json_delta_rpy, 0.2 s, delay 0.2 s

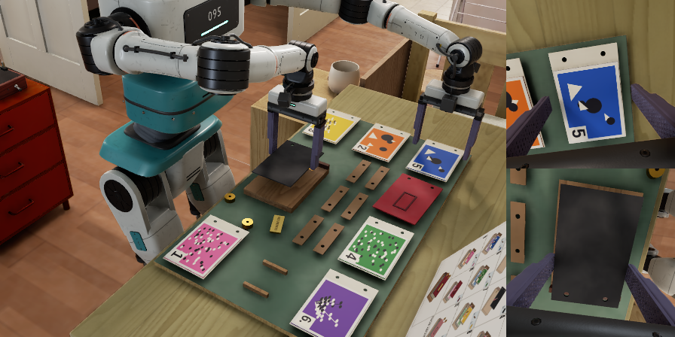R 354 27 81, 0 -1 -100, -100 1 0, 104. L 632 306 58, 0 0 -100, 100 -1 0, 119. Base. Camera 863 -970 844, -43 69 -58, 84 54 1

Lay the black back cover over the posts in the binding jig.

{"right": {"position": {"x": 0.1, "y": -0.1, "z": -6.2}, "grip": 0.76}}
